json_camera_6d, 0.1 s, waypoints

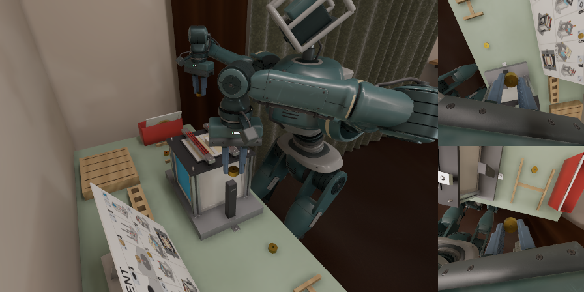R -77 -221 994, -1 83 55, -83 -32 46, 25. L 34 51 578, 0 85 53, -100 1 -1, 25. Base. Camera 626, 0 -84 -54
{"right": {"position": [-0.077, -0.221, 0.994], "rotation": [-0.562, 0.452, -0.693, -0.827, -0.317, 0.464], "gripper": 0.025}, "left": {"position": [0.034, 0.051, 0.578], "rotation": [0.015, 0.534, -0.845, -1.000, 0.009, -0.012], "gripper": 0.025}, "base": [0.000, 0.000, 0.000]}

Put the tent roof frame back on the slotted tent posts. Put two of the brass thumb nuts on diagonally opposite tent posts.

{"right": {"position": [-0.018, -0.172, 0.911], "rotation": [-0.249, 0.529, -0.812, -0.968, -0.143, 0.204], "gripper": 0.016}, "left": {"position": [-0.043, 0.003, 0.638], "rotation": [0.390, 0.501, -0.772, -0.921, 0.210, -0.328], "gripper": 0.016}, "base": [0.001, 0.000, 0.000]}
